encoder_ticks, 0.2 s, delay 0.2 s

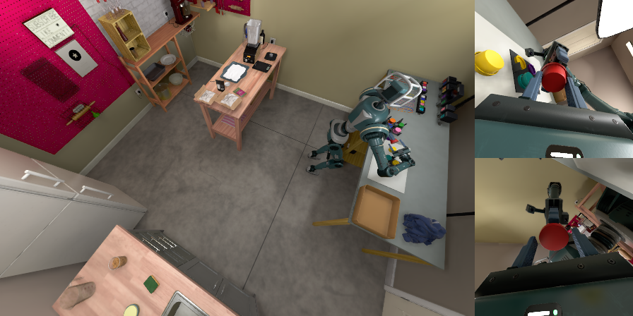R joints 50 55 -69 95 -20 78 -151, 354 -115 149, -44 90 2, -58 -27 -77, 69. L joints 23 33 -64 130 2 -19 87, 340 -84 150, 43 -90 1, -54 -25 80, 45. Torso joints 401. Base. Camera -783 -1209 1476, -15 39 -91, 96 28 -4
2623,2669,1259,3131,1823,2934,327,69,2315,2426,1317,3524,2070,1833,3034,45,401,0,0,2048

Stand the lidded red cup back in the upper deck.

2622,2668,1259,3131,1822,2934,327,29,2315,2425,1317,3524,2070,1833,3034,39,401,0,0,2048
